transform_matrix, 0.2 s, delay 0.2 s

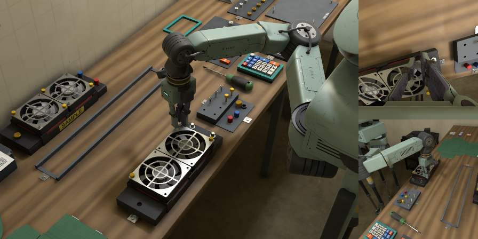R 620 4 80, 0 0 -100, -24 -97 0, 13. Base. Camera 20 813 1025, 43 -59 -68, -80 -60 1
matrix: 0.971 -0.240 -0.001 0.620 -0.240 -0.971 0.003 0.004 -0.002 -0.003 -1.000 0.080; gripper: 0.013
base: 0.000 0.000 0.000

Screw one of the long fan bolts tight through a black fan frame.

matrix: 0.743 0.669 0.001 0.618 0.669 -0.743 0.000 0.009 0.001 0.001 -1.000 0.080
